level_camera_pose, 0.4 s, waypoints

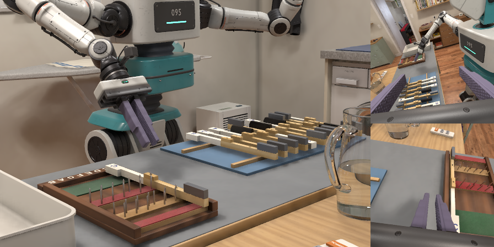R -92 323 1291, 45 73 -52, -76 0 -65, 16. L 290 -43 1947, -68 38 -62, -63 13 77, 128. Base. Camera 423, -1 22 98, 100 3 0
R477581573545573448424500435016 L573489737432538438437513577128 B500500500

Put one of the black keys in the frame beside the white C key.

R495581598545571447424500435016
